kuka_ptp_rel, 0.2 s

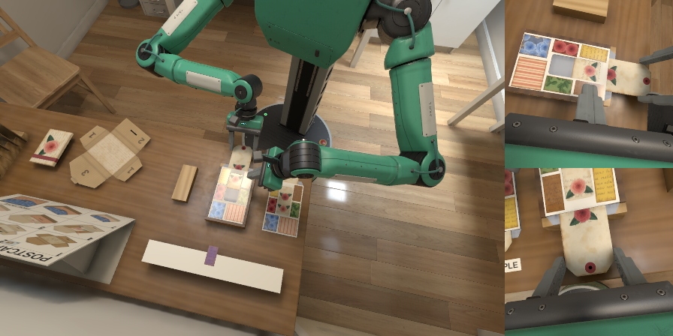R joints 60 26 -83 125 -145 91 73, 475 -3 44, 46 17 -87, 34 -94 -1, 69. L joints 46 39 -49 113 -108 73 -13, 564 88 100, 20 -58 -79, -94 -34 1, 0. Torso joints 620. Base. Camera 803 240 781, -35 -22 -91, -52 85 0

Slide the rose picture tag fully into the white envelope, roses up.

R: PTP_REL {A1 1.05, A2 -1.64, A3 0.54, A4 -4.56, A5 0.91, A6 -1.71, A7 -1.98}
R: GRIP(65.3)
